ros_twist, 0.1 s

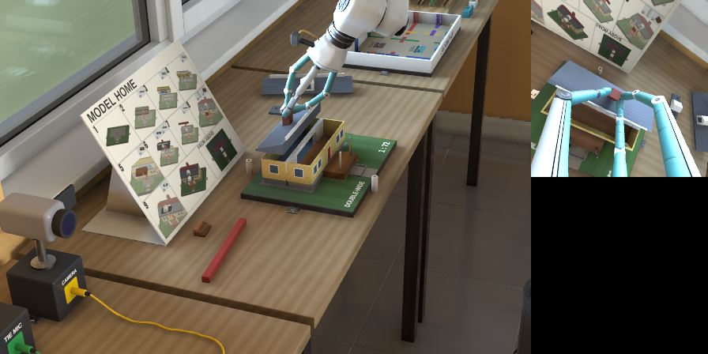R 385 -495 937, 38 -39 -84, -72 -70 0, 9, tips 0 -24 198, 3 3 199, -4 3 199. Base. Camera 1108 1122 1750, -33 -81 -48, -92 40 -4

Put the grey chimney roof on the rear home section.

twist: {linear: {x: -0.003, y: 0.006, z: -0.014}, angular: {x: 0.00, y: 0.05, z: -0.01}}
gripper: {position: 0.032}
thumb: {thumb_x: 0.000, thumb_y: 0.000, thumb_z: 0.000}
index: {index_x: 0.000, index_y: 0.000, index_z: 0.000}
middle: {middle_x: 0.000, middle_y: 0.000, middle_z: 0.000}
cmd_vel: {linear: {x: 0.000, y: 0.000}, angular: {z: 0.00}}
